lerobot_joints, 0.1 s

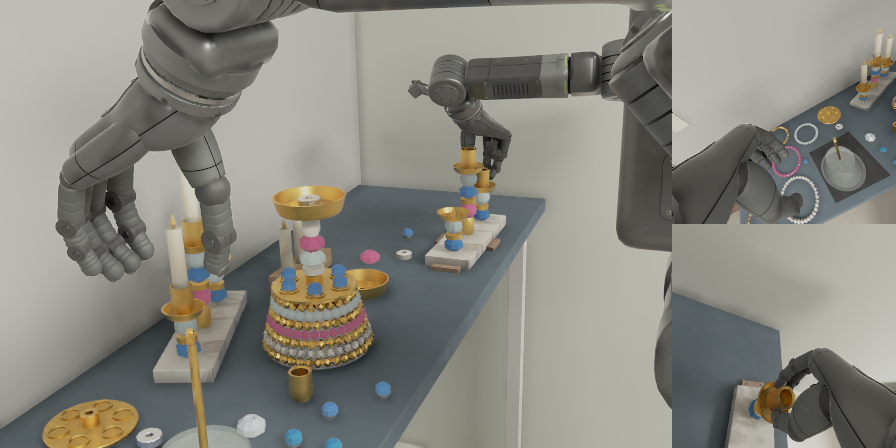R joints 39 67 -41 80 40 -107 118, 380 -610 113, 0 0 -100, -45 -90 0, 25, tips 12 27 124, 24 66 125, 7 67 125, -11 43 56, -22 41 51. L joints 48 116 -43 120 113 -50 13, 328 433 337, 0 -20 -98, -100 0 0, 47, tips 15 -16 124, 21 -78 126, 4 -78 125, -12 -78 122, -27 -80 109. Torso joints 365. Base. Camera 13 841 518, 40 -86 -32, -91 -41 -5
{"right_j1.pos": 39.3, "right_j2.pos": 67.0, "right_j3.pos": -41.0, "right_j4.pos": 80.5, "right_j5.pos": 40.2, "right_j6.pos": -106.6, "right_j7.pos": 118.1, "right_grip.pos": 26, "right_thumb_x.pos": 12.3, "right_thumb_y.pos": 26.9, "right_thumb_z.pos": 124.1, "right_index_x.pos": 24.0, "right_index_y.pos": 65.7, "right_index_z.pos": 125.1, "right_middle_x.pos": 6.6, "right_middle_y.pos": 67.5, "right_middle_z.pos": 125.4, "right_ring_x.pos": -10.6, "right_ring_y.pos": 43.3, "right_ring_z.pos": 55.7, "right_little_x.pos": -22.0, "right_little_y.pos": 41.5, "right_little_z.pos": 51.0, "left_j1.pos": 48.1, "left_j2.pos": 116.5, "left_j3.pos": -42.8, "left_j4.pos": 119.6, "left_j5.pos": 112.7, "left_j6.pos": -49.7, "left_j7.pos": 12.6, "left_grip.pos": 49, "left_thumb_x.pos": 15.3, "left_thumb_y.pos": -15.7, "left_thumb_z.pos": 124.3, "left_index_x.pos": 20.9, "left_index_y.pos": -78.2, "left_index_z.pos": 125.5, "left_middle_x.pos": 4.1, "left_middle_y.pos": -78.1, "left_middle_z.pos": 125.4, "left_ring_x.pos": -12.4, "left_ring_y.pos": -78.3, "left_ring_z.pos": 121.7, "left_little_x.pos": -27.4, "left_little_y.pos": -80.3, "left_little_z.pos": 109.3, "t1.pos": 365.0, "forward.pos": 0.0, "left.pos": 0.0, "turn_left.pos": 0.0}

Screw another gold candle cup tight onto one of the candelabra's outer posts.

{"right_j1.pos": 37.4, "right_j2.pos": 69.5, "right_j3.pos": -41.1, "right_j4.pos": 83.8, "right_j5.pos": 40.8, "right_j6.pos": -103.1, "right_j7.pos": 115.1, "right_grip.pos": 29, "right_thumb_x.pos": 12.8, "right_thumb_y.pos": 25.6, "right_thumb_z.pos": 123.9, "right_index_x.pos": 24.0, "right_index_y.pos": 67.7, "right_index_z.pos": 125.1, "right_middle_x.pos": 6.6, "right_middle_y.pos": 69.4, "right_middle_z.pos": 125.4, "right_ring_x.pos": -10.8, "right_ring_y.pos": 43.7, "right_ring_z.pos": 55.5, "right_little_x.pos": -21.5, "right_little_y.pos": 41.4, "right_little_z.pos": 51.0, "left_j1.pos": 48.2, "left_j2.pos": 116.5, "left_j3.pos": -42.9, "left_j4.pos": 119.6, "left_j5.pos": 112.7, "left_j6.pos": -49.7, "left_j7.pos": 12.6, "left_grip.pos": 50, "left_thumb_x.pos": 15.4, "left_thumb_y.pos": -15.5, "left_thumb_z.pos": 124.3, "left_index_x.pos": 20.9, "left_index_y.pos": -78.4, "left_index_z.pos": 125.6, "left_middle_x.pos": 4.1, "left_middle_y.pos": -78.2, "left_middle_z.pos": 125.3, "left_ring_x.pos": -12.4, "left_ring_y.pos": -78.1, "left_ring_z.pos": 121.7, "left_little_x.pos": -27.4, "left_little_y.pos": -80.1, "left_little_z.pos": 109.3, "t1.pos": 365.0, "forward.pos": 0.0, "left.pos": 0.1, "turn_left.pos": 0.0}
